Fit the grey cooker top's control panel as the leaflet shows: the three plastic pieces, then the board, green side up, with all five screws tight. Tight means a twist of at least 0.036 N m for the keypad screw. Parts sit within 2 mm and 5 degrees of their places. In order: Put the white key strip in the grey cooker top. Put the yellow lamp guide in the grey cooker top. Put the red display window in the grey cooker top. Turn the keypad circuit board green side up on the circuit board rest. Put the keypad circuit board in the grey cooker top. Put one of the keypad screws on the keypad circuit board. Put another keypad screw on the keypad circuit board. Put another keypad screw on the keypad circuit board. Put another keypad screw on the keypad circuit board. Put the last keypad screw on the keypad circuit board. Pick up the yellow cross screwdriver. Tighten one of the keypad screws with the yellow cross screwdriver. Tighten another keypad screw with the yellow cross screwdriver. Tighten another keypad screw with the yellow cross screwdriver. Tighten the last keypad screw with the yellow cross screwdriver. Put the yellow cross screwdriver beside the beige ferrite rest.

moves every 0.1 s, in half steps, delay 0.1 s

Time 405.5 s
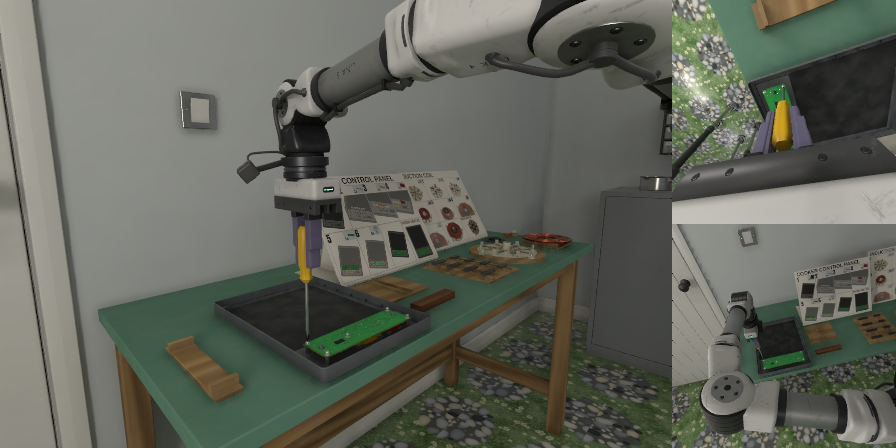C509 R492539386500600500449500586019e548471315

R498508494500628500500
R498508494501628502500
R496508495501628502500
R496508495501628502500
R495508496501628502500
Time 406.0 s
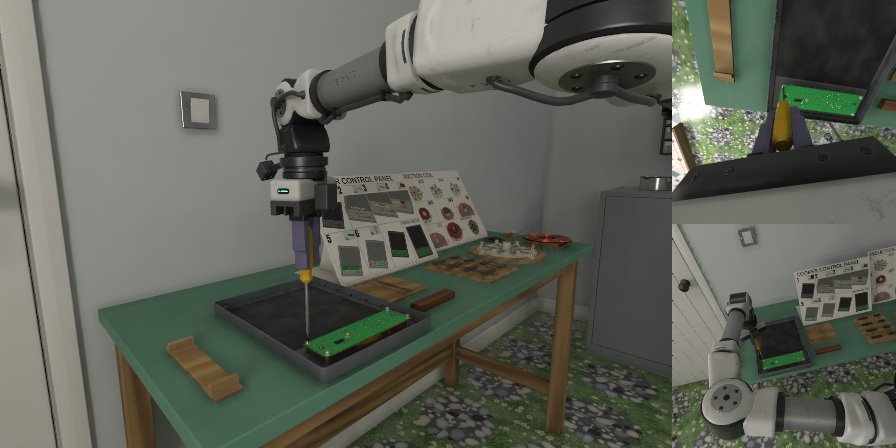C509 R492539385501600500555500583019e548476314

R493508498501628502500
R494508499501628502500
R494508502501628502500
R494508502501628502500
R495508504501628502500
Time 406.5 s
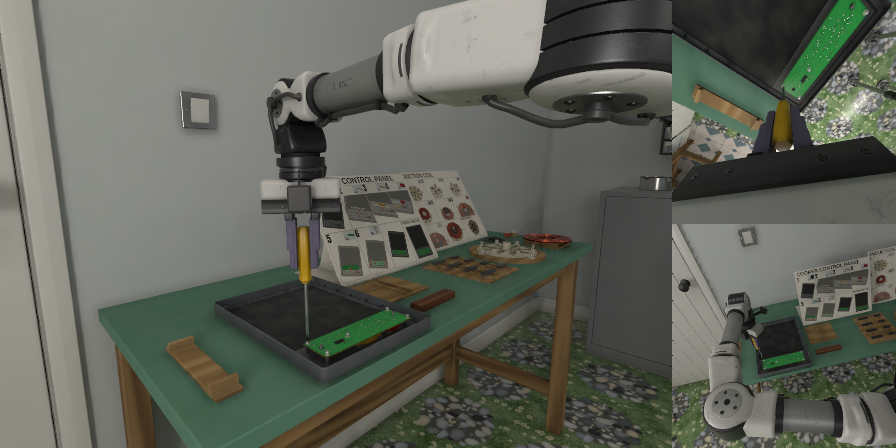C509 R490539384500600500599499487019e547480314

R495508504501628502500
R496508505501628502500
R498508504500628500500
R499508506500628500500
R501508504502628499500
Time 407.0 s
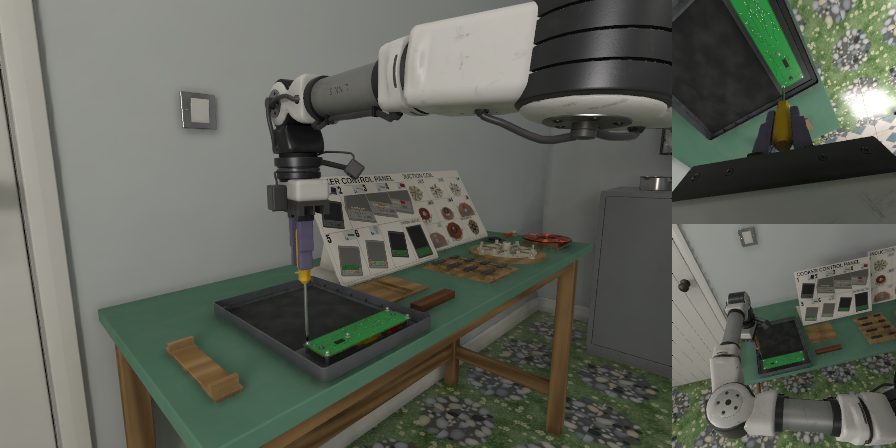C509 R489539385500600499531499405019e546482315

R501508504502620499500
R502508503502578499500
R501508502500534500500
hold
hold
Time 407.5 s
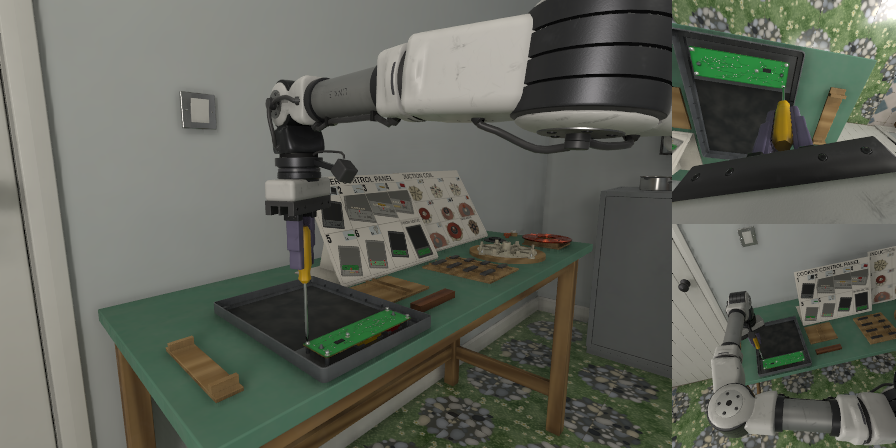C509 R490539386500600499454499411019e546484315

R500500500
R500494500500492500500
R500494497500450500500
R499496496499406498500
R501498494500382497500
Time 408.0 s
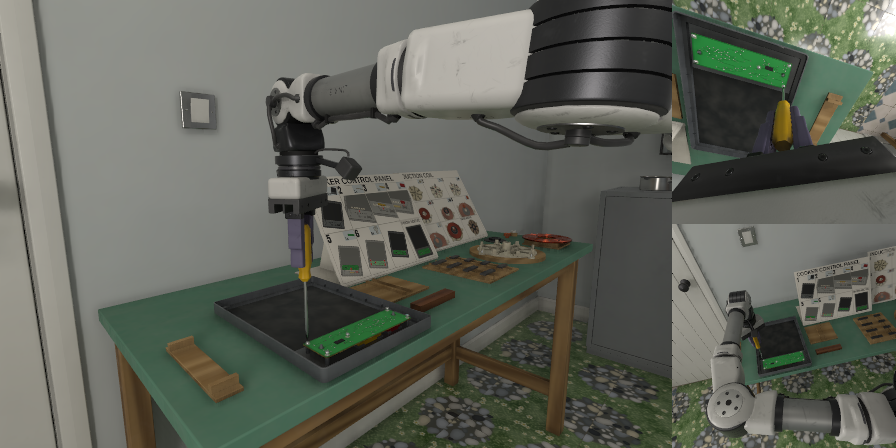C509 R490539386500600499475499403019e546483315

R500498497502376499500
R501500494500374500500
R502500496499374498500
R505500496499374498500e502494499
R503500498500374500500
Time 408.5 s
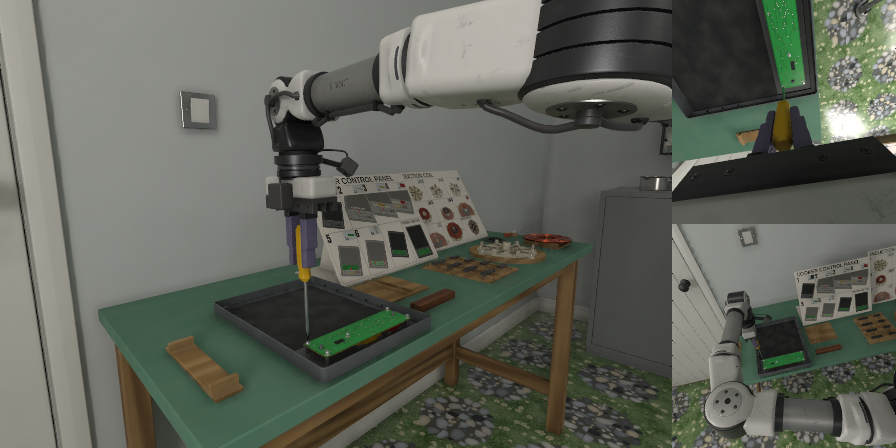C509 R490539385501600500576499435019e547480314

R503500498500374500500
R504500499500376500500
R506500501499376498500
R506500501499374498500
R504500502500374500500
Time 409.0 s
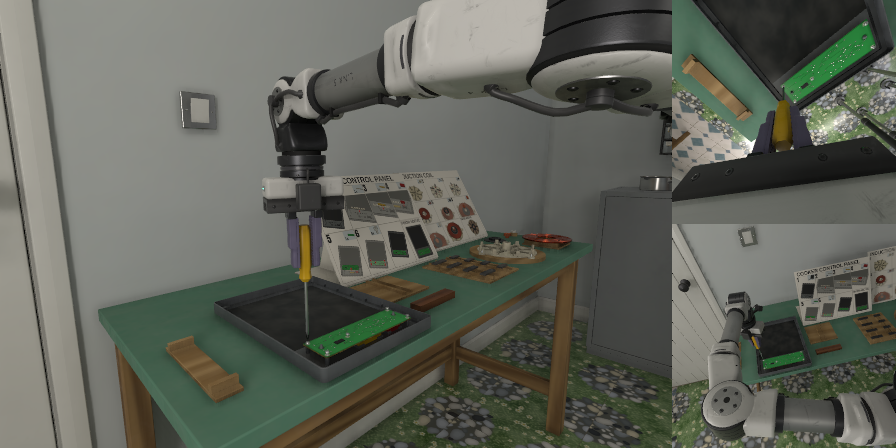C509 R491539384501600500592500540019e548477314

R504500505500374500500e501488502
R504500505500374500500
R502500506499374498500
R501500504499374498500
R499498506500374500500
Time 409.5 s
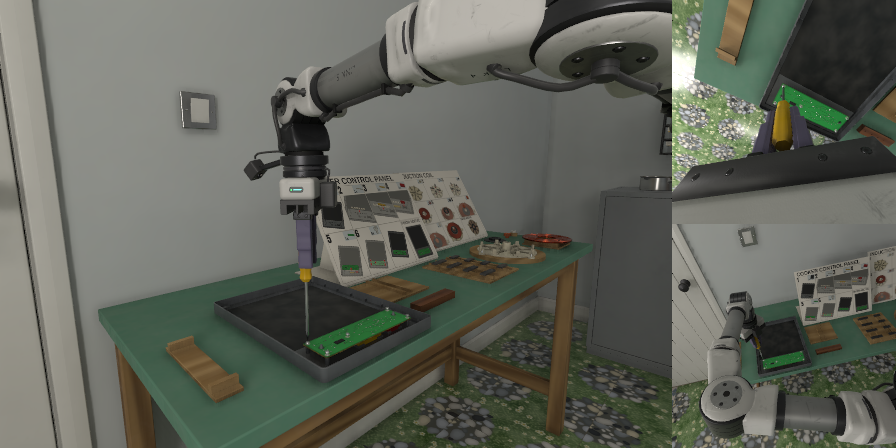C509 R492539385501600500504500600019e548473314

R498498504500374500500
R498500504500376500500e500484507
R497500502499376498500
R497502502500382500500
R497506502500424500500
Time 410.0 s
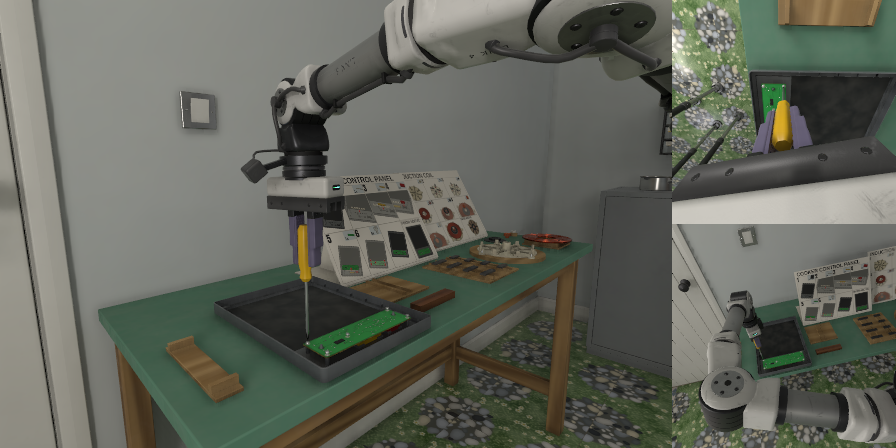C509 R491539386500600500412500548019e548468316

R500510500500478500500
R502508499500544500500
R503508498500596500500
R502508496500622500500
R502508496500626500500
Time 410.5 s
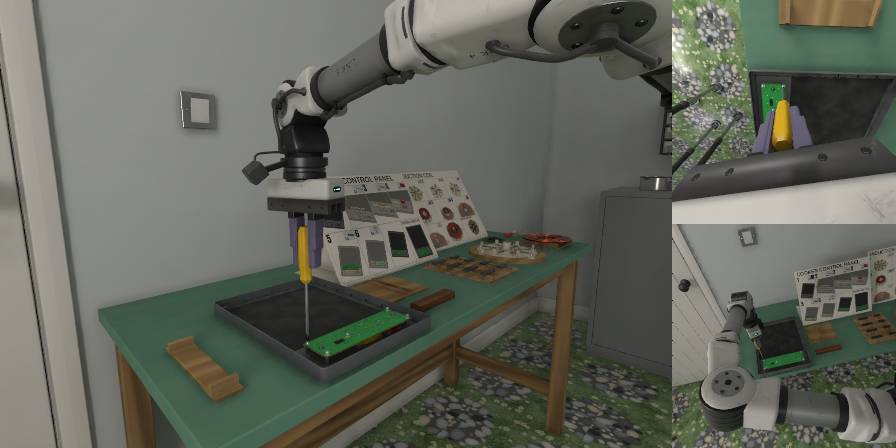C509 R491539386500600500424500565019e548468317

R501508494500628500500
R501508494501628502500
R500508493503628500500
R498508494501628502500
R496508495500628500500
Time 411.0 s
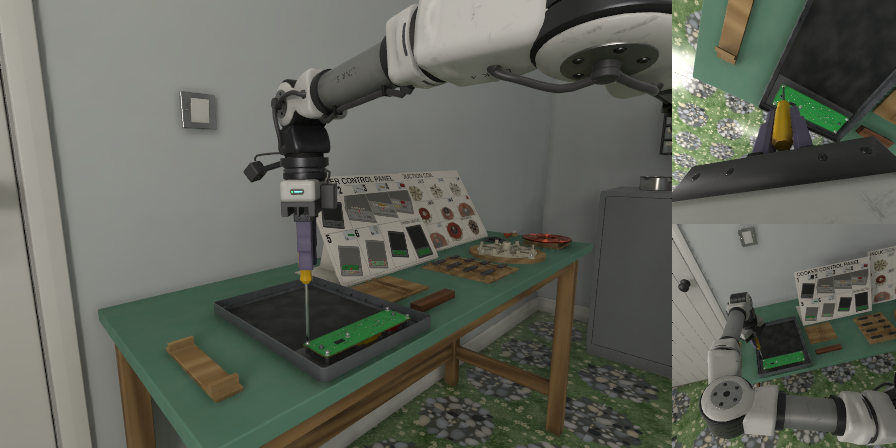C509 R492539385500600500525500597019e548473314

R495508496500628500500
R495508496501628502500
R496508498501628502500
R494508499501628502500
R494508499500628500500
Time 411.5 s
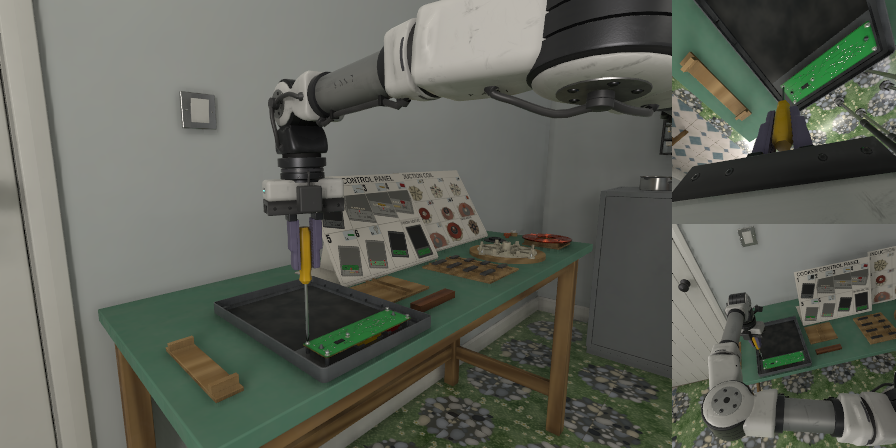C509 R491539384500600499598500520019e547478314

R494508502501628502500
R495508504501628502500
R495508504500628500500
R496508505500628500500
R498508504503628500500
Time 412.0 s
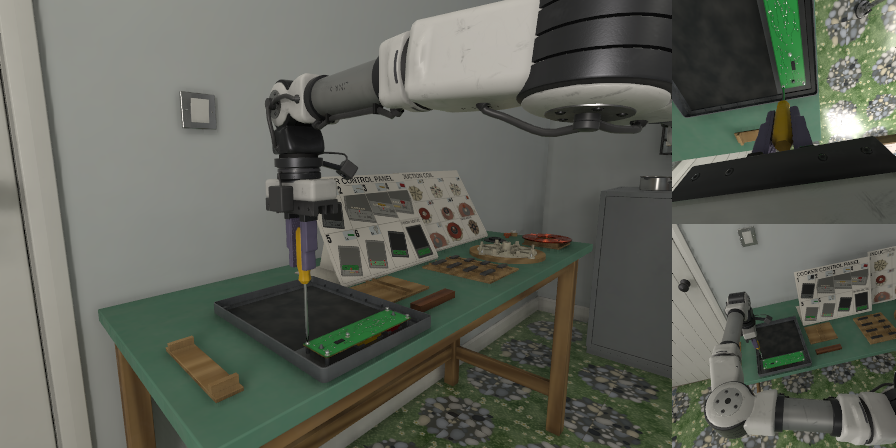C509 R490540385500600499561499420019e546481314

R500508503503628500500
R501508504502628499500
R501508504500620500500
R502508503500578500500
R501508502500532500500
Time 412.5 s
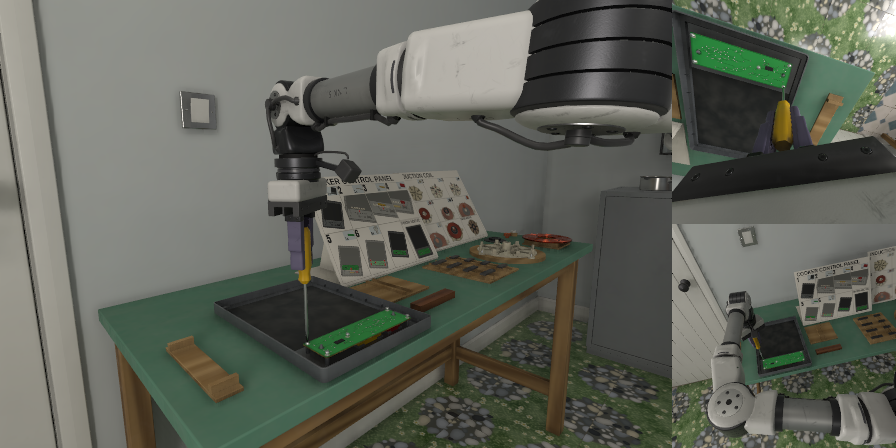C509 R489540386500600499459499409019e546483315

hold
hold
R500500500
R502494499500494500500
R500492497500452500500
R499494496500406500500
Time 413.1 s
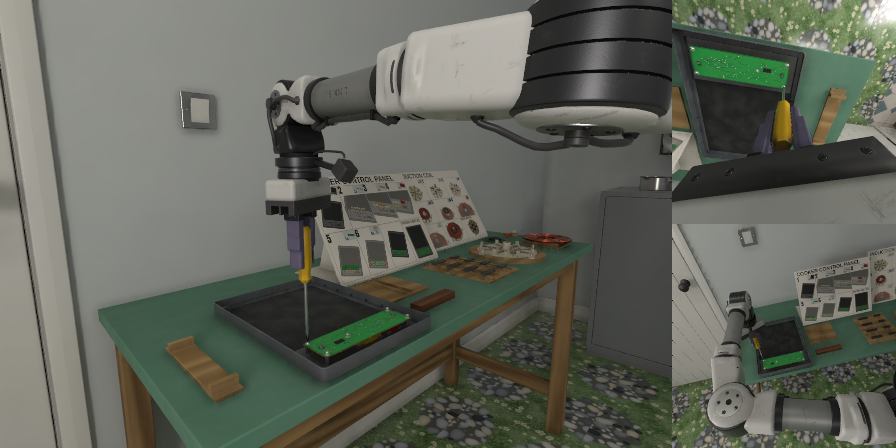C509 R490539386500600499459499409019e546483315

R499498496500380497500
R501500494500376497500
R501500494500374500500
R502500496500374500500
R503500498500374500500e502492499
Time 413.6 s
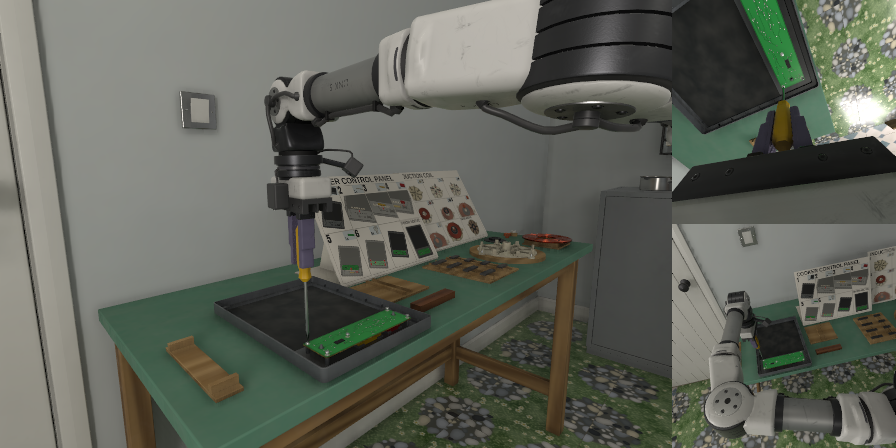C509 R490539385500600500560500420019e547481314

R503500498499376498500
R505500496499376498500
R506500498500374500500
R506500501500374500500
R504500502500374500500
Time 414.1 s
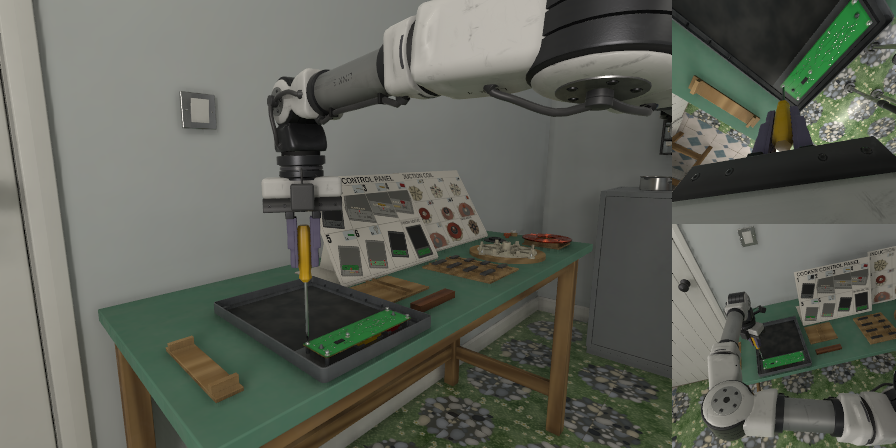C509 R491539384500600500598500518019e548477314

R502500503500374500500e501490502
R504500505500374500500
R504500505499374498500
R504500505499376498500
R501500504500376500500
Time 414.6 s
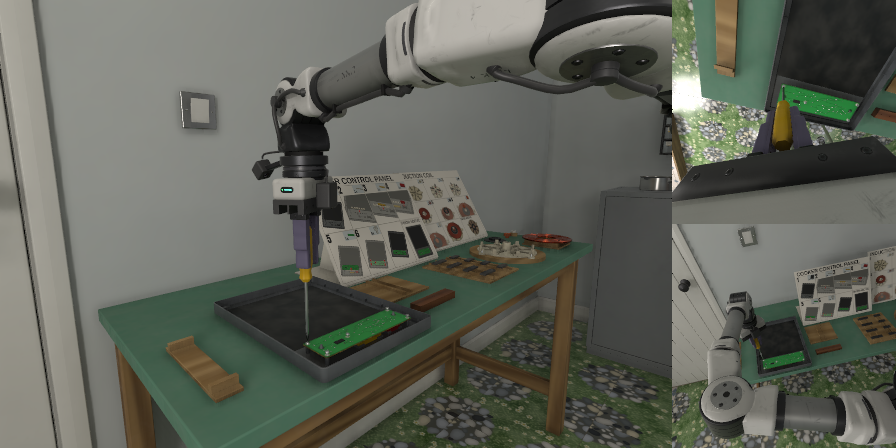C509 R492539385500600499526500597019e548473314

R499500506500374500500
R498498504500374500500
R498500504500374500500
R497500502500374500500e501482509
R497500502500382500500
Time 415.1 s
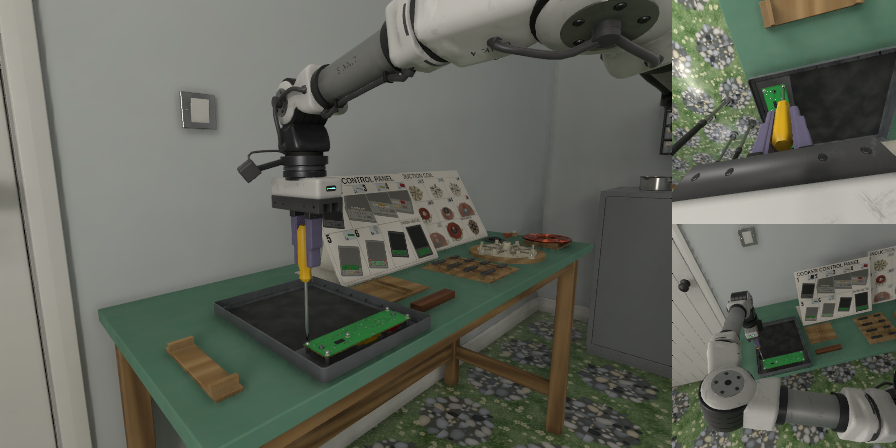C509 R491539386500600500424500566019e549467316

R497504502500424500500
R498510501500478500500
R502510499502544499500
R503506498500596500500
R503506498500622500500
